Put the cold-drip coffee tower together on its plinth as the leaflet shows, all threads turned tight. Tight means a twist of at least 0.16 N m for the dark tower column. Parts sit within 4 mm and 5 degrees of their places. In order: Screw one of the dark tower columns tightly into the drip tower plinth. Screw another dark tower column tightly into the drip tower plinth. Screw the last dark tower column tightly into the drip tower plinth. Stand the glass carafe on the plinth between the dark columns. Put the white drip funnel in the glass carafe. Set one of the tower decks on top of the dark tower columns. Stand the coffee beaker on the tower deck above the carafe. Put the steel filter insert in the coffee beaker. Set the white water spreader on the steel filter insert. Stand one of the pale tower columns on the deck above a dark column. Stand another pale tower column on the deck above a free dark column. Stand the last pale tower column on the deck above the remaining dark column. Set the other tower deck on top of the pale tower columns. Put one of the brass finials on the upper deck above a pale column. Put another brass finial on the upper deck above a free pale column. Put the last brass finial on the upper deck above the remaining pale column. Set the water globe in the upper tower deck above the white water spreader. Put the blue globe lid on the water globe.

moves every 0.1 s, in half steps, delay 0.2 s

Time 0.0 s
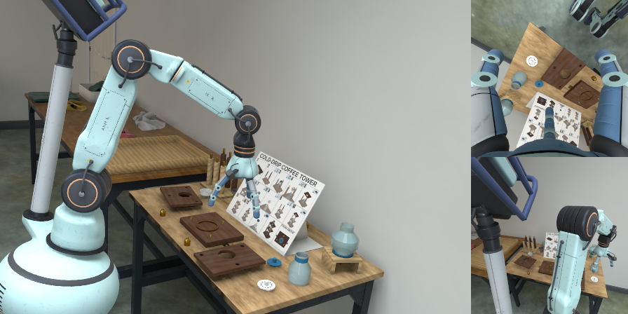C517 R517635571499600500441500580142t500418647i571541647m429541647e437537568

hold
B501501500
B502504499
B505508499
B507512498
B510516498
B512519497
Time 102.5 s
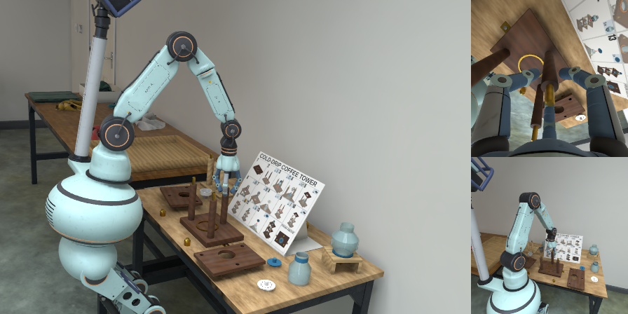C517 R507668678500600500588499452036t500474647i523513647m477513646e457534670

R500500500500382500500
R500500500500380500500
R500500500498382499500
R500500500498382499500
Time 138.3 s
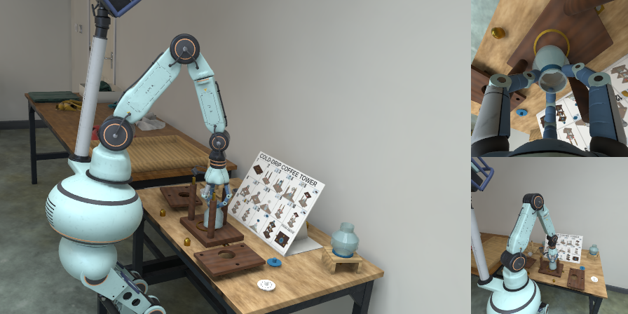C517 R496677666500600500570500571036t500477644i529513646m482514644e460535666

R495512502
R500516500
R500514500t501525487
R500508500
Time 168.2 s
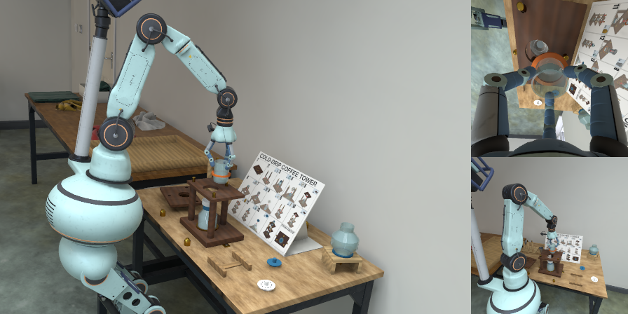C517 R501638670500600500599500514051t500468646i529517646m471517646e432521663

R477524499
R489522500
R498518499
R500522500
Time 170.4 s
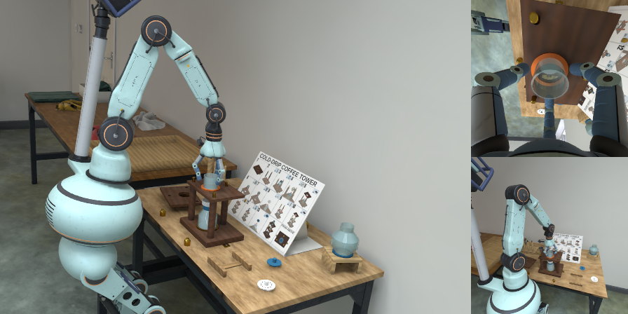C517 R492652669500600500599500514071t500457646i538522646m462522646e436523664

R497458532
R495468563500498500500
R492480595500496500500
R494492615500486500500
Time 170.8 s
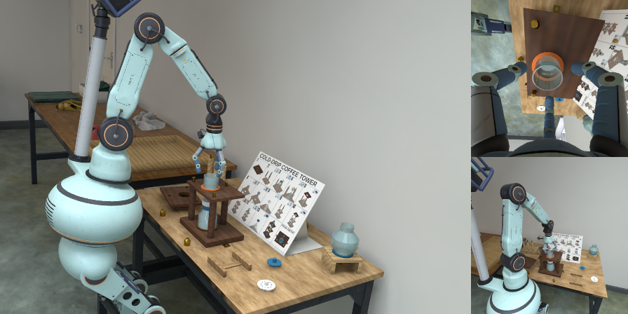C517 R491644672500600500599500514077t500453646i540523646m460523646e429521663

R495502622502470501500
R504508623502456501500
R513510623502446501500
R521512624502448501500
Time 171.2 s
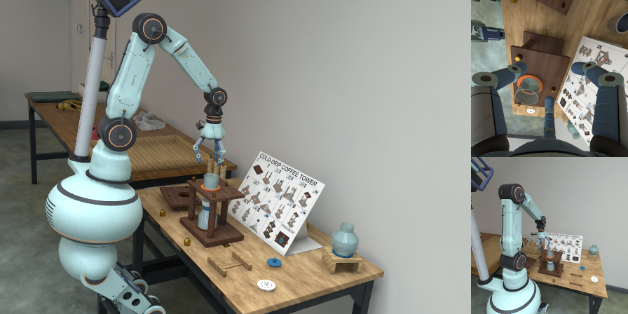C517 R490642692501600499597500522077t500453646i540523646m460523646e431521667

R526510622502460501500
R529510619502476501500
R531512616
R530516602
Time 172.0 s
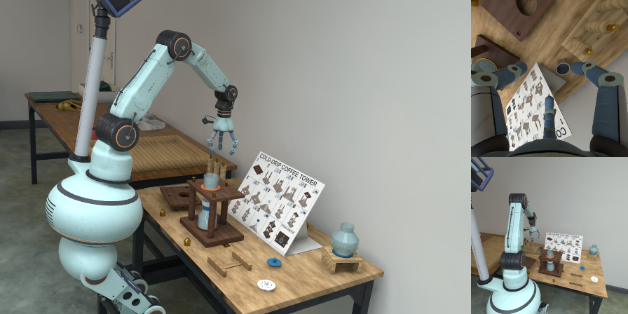C517 R499647744500600499579501561077t500453646i540524646m460523646e449537692

R538554529
R540564513
R545574497
R547582481
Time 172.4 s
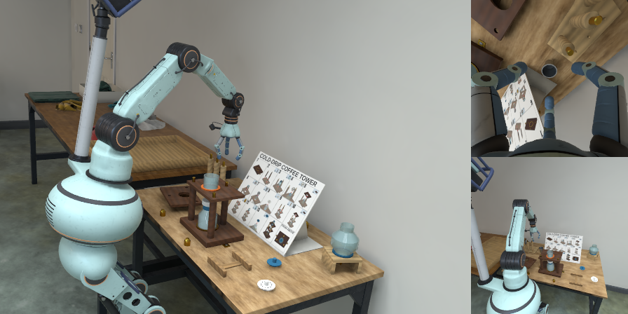C517 R506655754500600499579501561077t500453646i540524646m460523646e457548701

R546590468
R540578467
R529558473
R516532483
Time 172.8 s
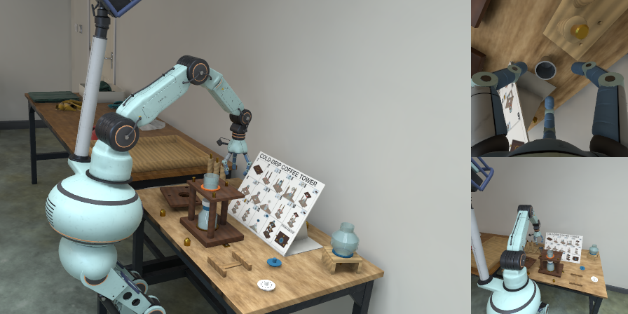C517 R516672752499600499579501561077t500453646i540524646m460523646e466559704

R506512492
hold
hold
R500502500
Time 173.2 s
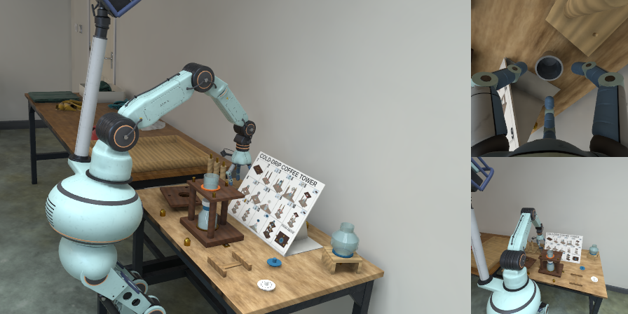C517 R521683747500600500579500561077t500453646i540524646m460523646e471564704

R498510499
R497520501
R499530502
R500538500
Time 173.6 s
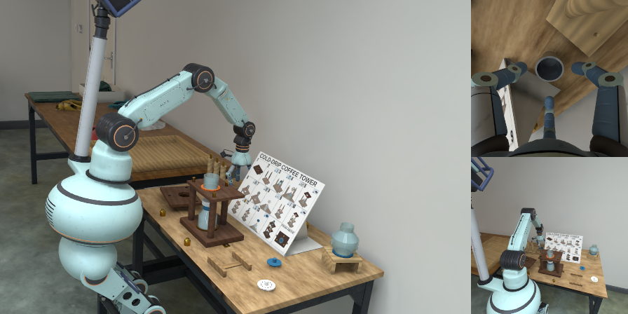C517 R521684747500600500579500561077t500453646i540524646m460523646e471565704

R500540500
R498536499
R498520499
R500506500
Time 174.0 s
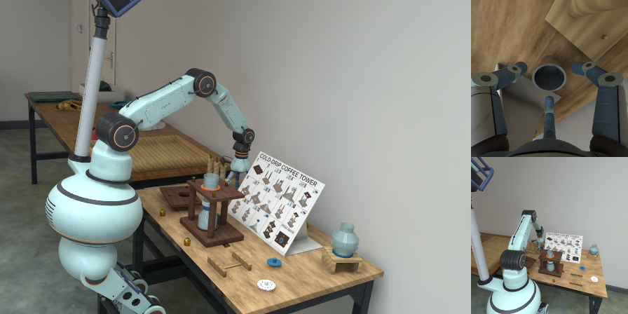C517 R521692747500600500579500561077t500453646i540524646m460523646e473569706

hold
hold
Rt500512500i490494500m510494500
hold
Rt500512500i490494500m510494500
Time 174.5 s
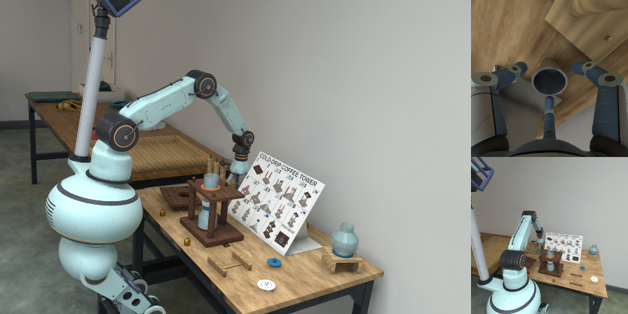C517 R521694747500600500579500561077t500453646i540523646m460523646e473571707

Rt500501500i499499500m501499500
Rt500505499i494496499m506496499
Rt500511497i486492496m514492496
Rt500517495i479488492m522488492
hold
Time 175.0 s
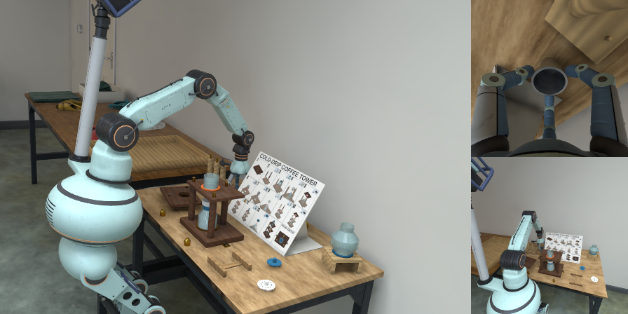C517 R521694747500600500579500561054t500465646i530518646m469517646e473571706

R500496500m520489492
R500488500
R494464504
R482432512
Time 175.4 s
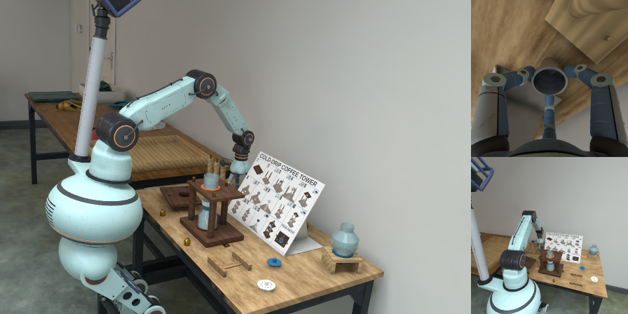C517 R521693747500600500579500561052t500467646i529517646m470517646e473571706

R468402519
R458386521500498500500
R449380508
R444386483
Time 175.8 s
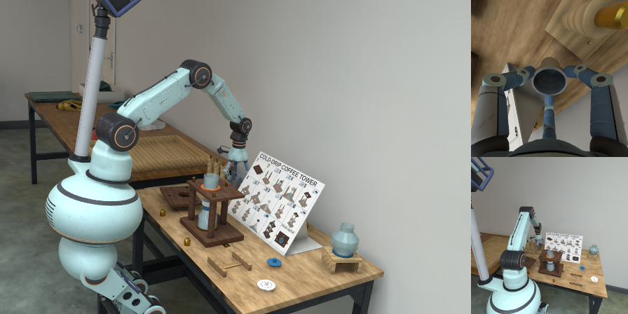C517 R516677750500600500579500561052t500467646i529517646m470517646e468561705

R446396457
R451408431
R459420408499502502500
R468434393
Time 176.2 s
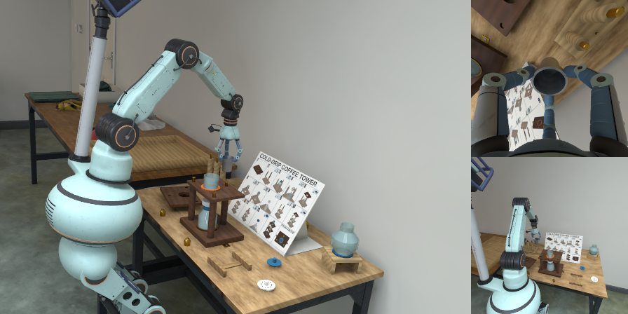C517 R506656747501600500579499562052t500467646i529517646m470517646e455543696

R476448383
R486458374
R496466368497502501500
R503472366
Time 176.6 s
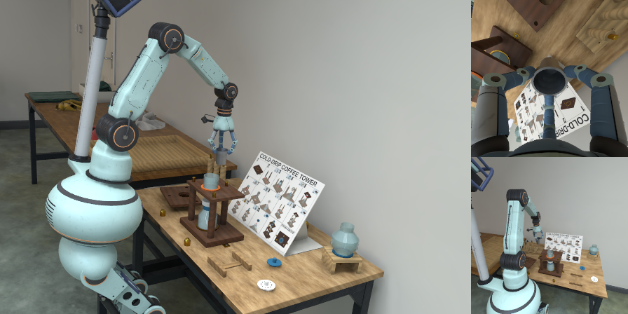C517 R499641725501600501579499561052t500467646i529517646m470517646e442528679

R507478368
R511482368
R513488384
R511492413
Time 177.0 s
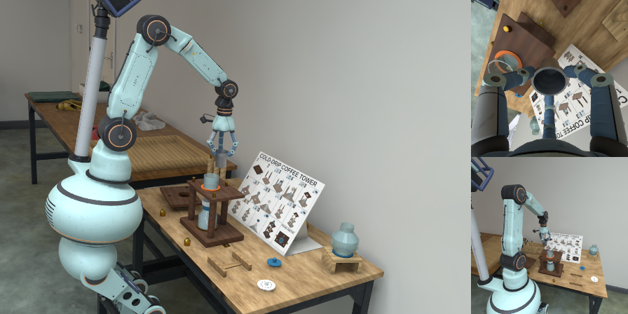C517 R499634693500600501580499560052t500467646i529517646m470517646e433522667

R508496445
R504498476
hold
hold
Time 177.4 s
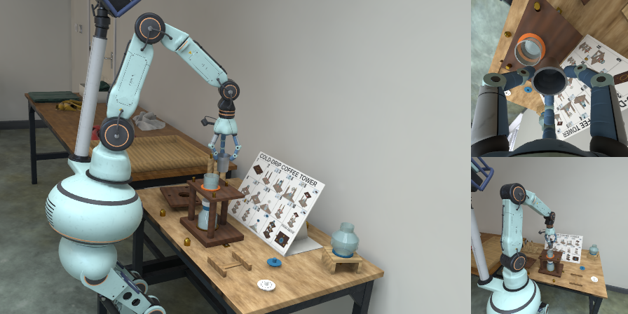C517 R502632677500600501580499560052t500467646i529517646m470517646e430521664

hold
R480504485
R461506470
R452504464
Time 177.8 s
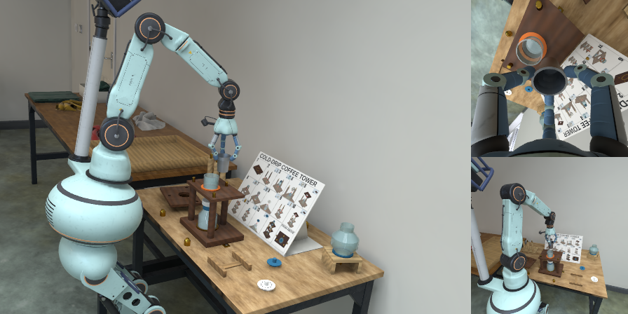C517 R501632676500600500580500561052t500467646i529517646m470517646e430521664

R456504466
R474508480
R492514494
R500522500
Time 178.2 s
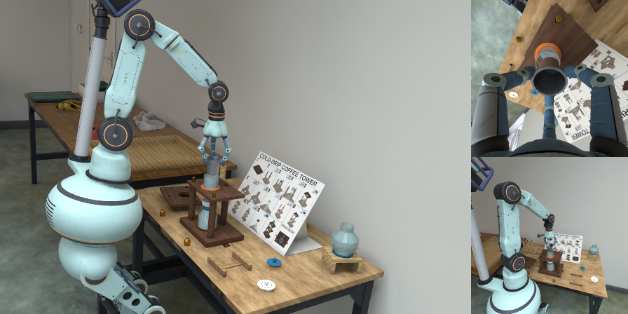C517 R493633669500600500580500560052t500467646i529517646m470517646e423519662

R502528501
R500530500
R500530500
R500530500
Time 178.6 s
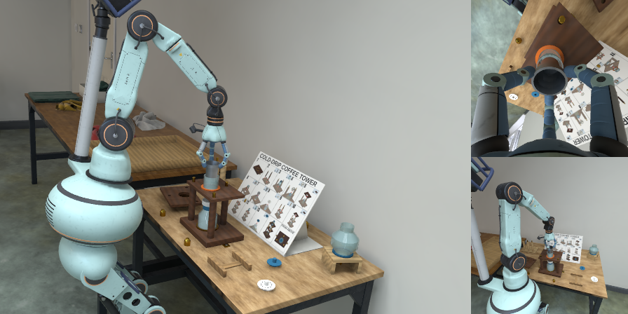C517 R492639669500600500580500560052t500467646i529517646m470517646e425519662

R500530500i480490492m520490492
R500530500
R500528500
R500516500
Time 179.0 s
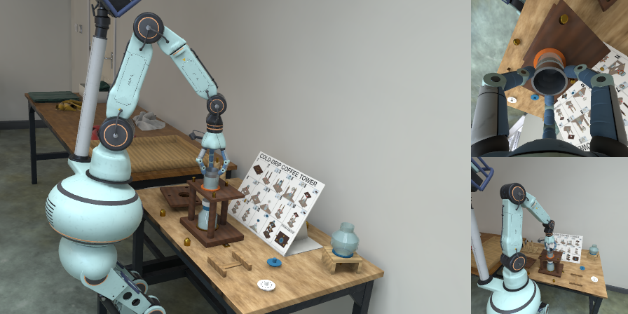C517 R492645669500600500580500560052t500467646i529517646m470517646e430521663

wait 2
Rt500511497i485492495m515492495
R500502500t500504499i495497499m505497499
Rt500499500i501500500m499500500
Rt500497500i503501500m498501500
Rt500495500i504502500m496502500
Rt500484500i513508500m487508500
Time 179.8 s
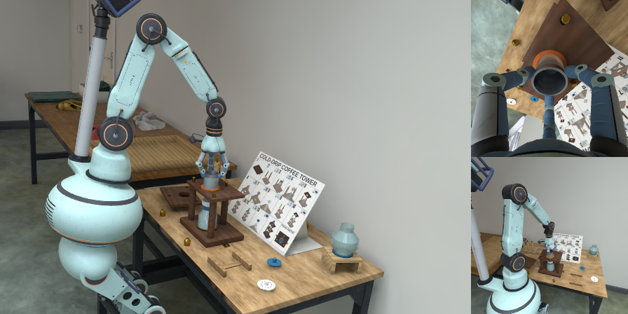C517 R492648669500600500580500560054t500466646i530518646m469517646e432521663

Rt500486500i511507500
Rt500491500i508505500m492505500
hold
R500498500t500503500i498499500m502499500
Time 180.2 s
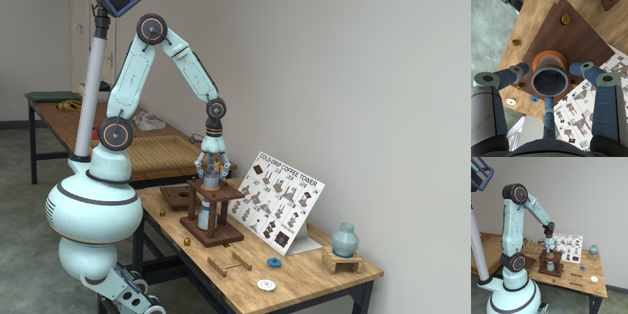C517 R492648669500600500580500560071t500456646i538522646m462521647e433521663

R500488500t500512500i490494500m511494500
R500474500
R505460493t500512500i490494500m510494500
R510450482t500511500i490494500m510494500
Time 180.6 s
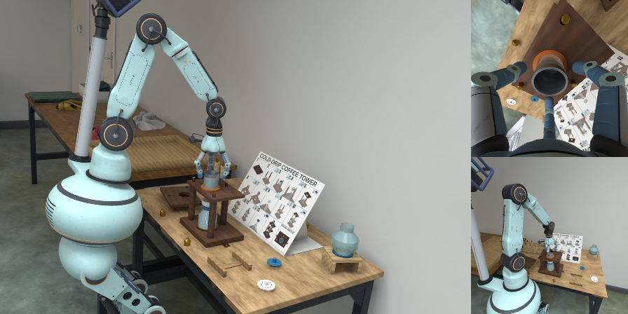C517 R492647669500600500580500560076t500454646i540523646m460523646e432521663

R519464465t500501500i498499500m502499500
R532486446t500505499i492495498m508495498
R544512428t500504500i496498500m504498500
R553532412t500504500
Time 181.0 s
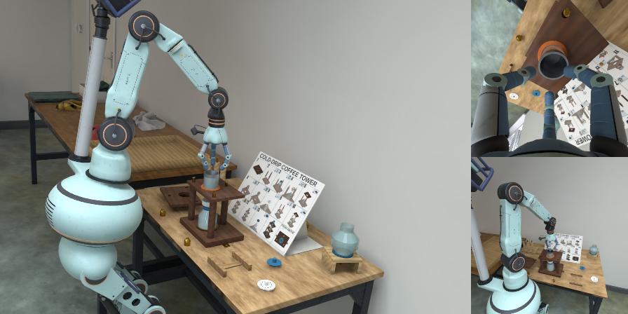C517 R494638665500600500580500560050t500468646i529517646m471516647e427520662

R556548404t500500501i501500501m499501501
R559560399t500505498i492495497m508495497
R559566399t500501500i498499500m502499500
R559568399t500507498i491495497m509495497
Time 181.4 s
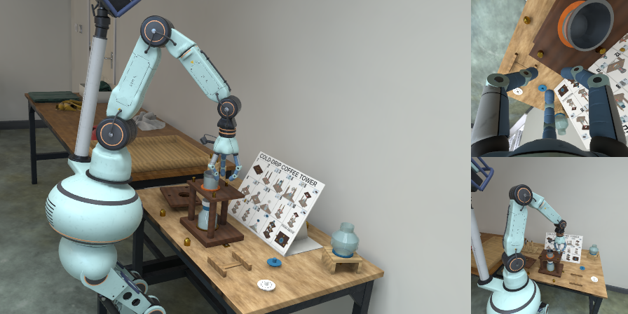C517 R505644647500600501580500560043t500471646i525515646m475515646e441524659

R558568401t500499501i501501501m499501501
R558568401i503502501m497502501
R560568402i505503502
R560568400
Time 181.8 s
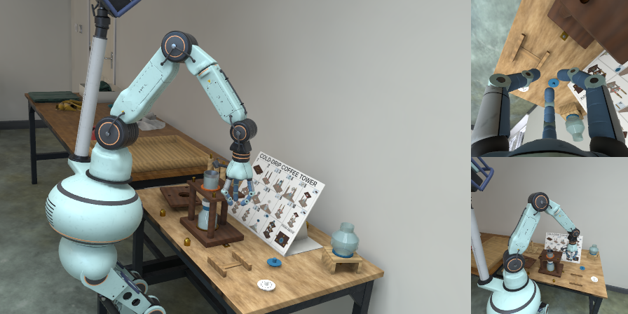C517 R518658625499600501580500560030t500475645i519511645m481511645e461535648

R560570400
R558570401
R557570403
R555572406
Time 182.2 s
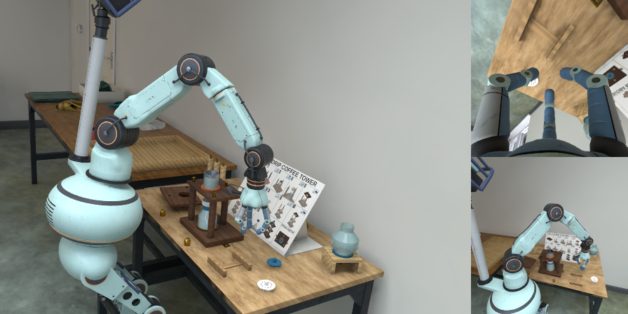C517 R530671606499600501580500560039t500473646i524514646m476514646e476551634

R546564424
R533550449
R518532473
hold
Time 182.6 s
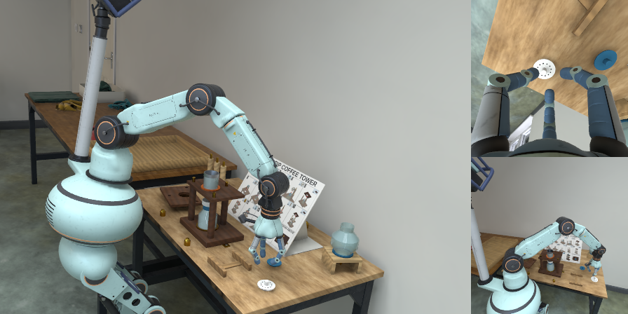C517 R542686586499600501580500560039t500472646i524514646m476514646e485571620

R502502501
R502500501498500499500
hold
R500500500
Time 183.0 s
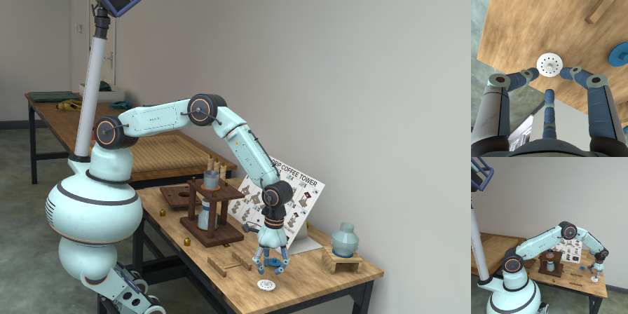C517 R545692581500600501580500560039t500472646i524514646m476514646e487577618

R499508502
R499518502
R499530502
R500538500
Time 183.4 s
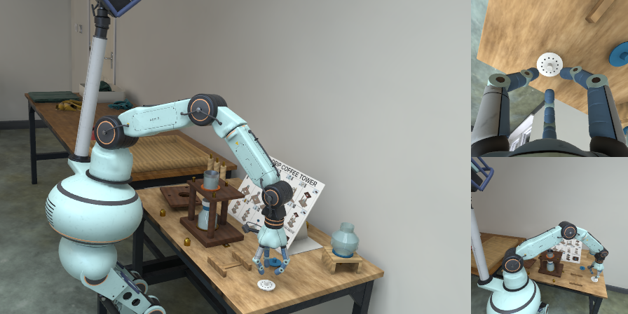C517 R545692581500600500580500560039t500472646i524514646m476514646e487577618

R500540500
R500536500
R500524500
hold
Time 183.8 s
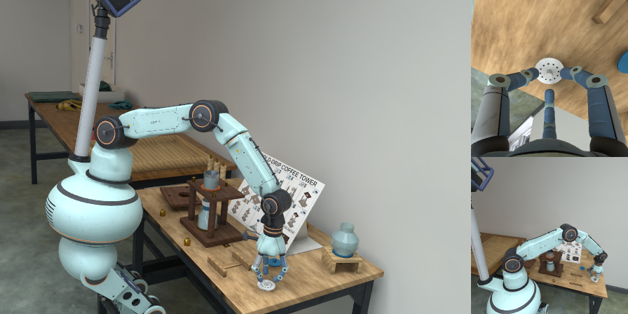C517 R545699581500600500580500560039t500472646i524514646m476514646e488582617

hold
Rt500501500i498499500m501499500
Rt500504500i496498500m503498500
hold
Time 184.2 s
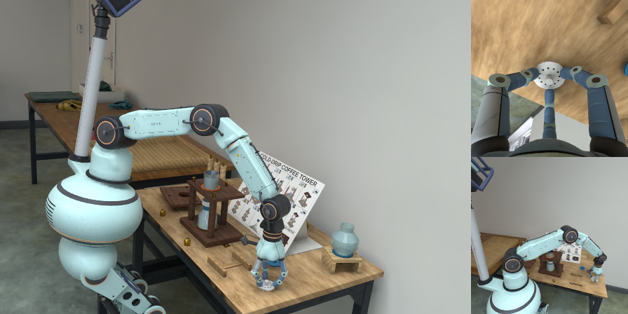C517 R545703581500600500580500560039t500473646i524514646m476514646e489584617

Rt500504500i496498500m504498500
Rt500504500i496497500m504498500
Rt500504500i496497500
Rt500504500i496497500m504498500
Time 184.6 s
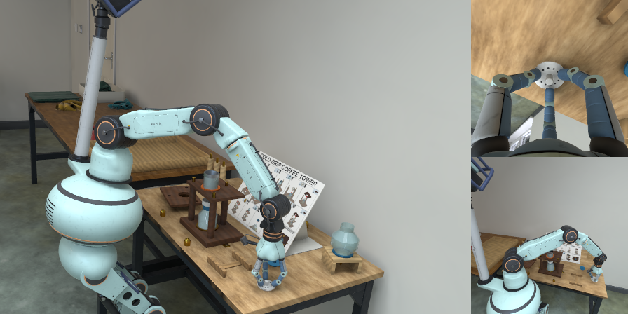C517 R545703581500600500580500560031t500477646i520512646m479512646e489584617

Rt500504500i496498500m504498500
Rt500504500i496498500m504498500
Rt500504500i496498500m504498500
Rt500504500i496498500m504498500
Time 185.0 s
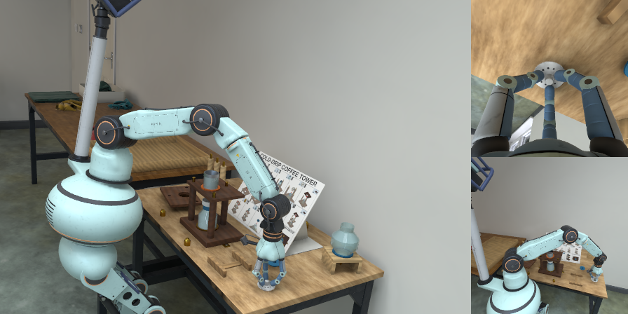C517 R545703581500600500580500560020t500482646i515509647m484510646e489584617

Rt500504500i496497500m504498500
Rt500504500i496497500m504497500
Rt500499500i499500500m504497500
Rt500502499i495497497m504498498
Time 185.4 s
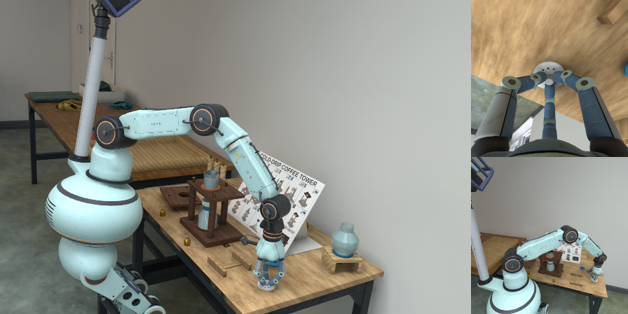C517 R545703581500600500580500560011t500486647i511506647m488508647e489584617

Rt500507497i490495494m508495495
Rt500509496i488493493m510494494
R500494500i490495495m508495495
R500486500t500507497
R493472512i491495495
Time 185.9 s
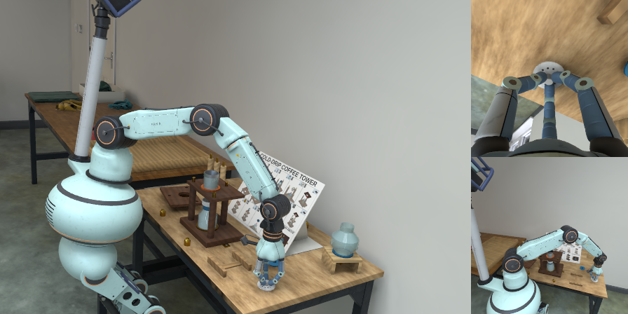C517 R545703581500600500580500560009t500487646i510506646m489507646e489584617

R482458532
R469440556
R457428575
R450422587t500508496i489493494m510494494
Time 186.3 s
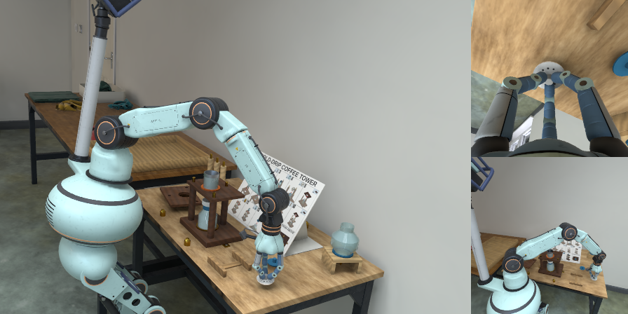C517 R544697584500600500580500560009t500487646i510506647m489507646e487577619

R447422593t500509495i488492493m512493493
R446424595t500510495i487492492
R446424595
R447426593i487494492
